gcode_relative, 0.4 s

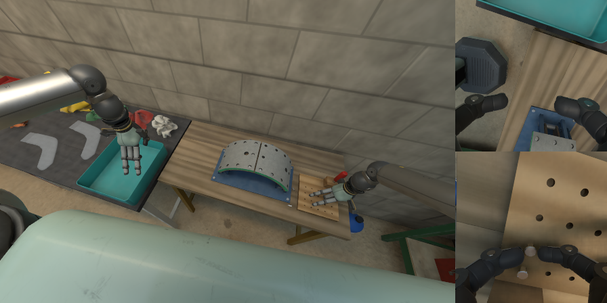R 472 -457 827, 1 0 -100, -21 98 0, 13, tips 0 -16 129, 23 102 129, 0 14 131, -23 103 129. L 434 413 1094, 0 -1 -100, 99 10 0, 45, tips 0 33 129, 23 -103 129, 0 -31 131, -23 -102 130. Base. Head 10 56. Camera 125 12 1650, 55 10 -83, 17 -98 0

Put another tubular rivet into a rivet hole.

T1 G91 G1 X0.0 Y0.0 Z0.0 A0.0 B0.0 C0.0 S2.1
T1 M100 (thumb) 0.0 3.3 0.2
T1 M100 (middle) 0.0 -4.4 0.0
T2 G91 G1 X0.0 Y0.0 Z0.0 A0.0 B0.0 C0.0 S45.3
